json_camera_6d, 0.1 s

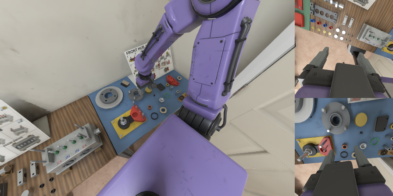R -13 -48 629, 0 56 83, 76 -54 37, 64. L -565 256 166, 0 56 83, 70 -60 40, 94. Base. Head -46 56. Camera 659, 0 -56 -83
{"right": {"position": [-0.013, -0.048, 0.629], "rotation": [-0.652, -0.631, 0.420, 0.758, -0.539, 0.367], "gripper": 0.064}, "left": {"position": [-0.565, 0.256, 0.166], "rotation": [-0.717, -0.580, 0.387, 0.697, -0.596, 0.398], "gripper": 0.094}, "base": [0.000, 0.000, 0.000], "head": [-0.800, 0.982]}

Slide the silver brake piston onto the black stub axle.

{"right": {"position": [0.043, -0.035, 0.664], "rotation": [-0.626, -0.649, 0.433, 0.780, -0.517, 0.353], "gripper": 0.047}, "left": {"position": [-0.565, 0.255, 0.166], "rotation": [-0.717, -0.580, 0.387, 0.697, -0.596, 0.399], "gripper": 0.094}, "base": [0.000, 0.000, 0.000], "head": [-0.798, 0.981]}
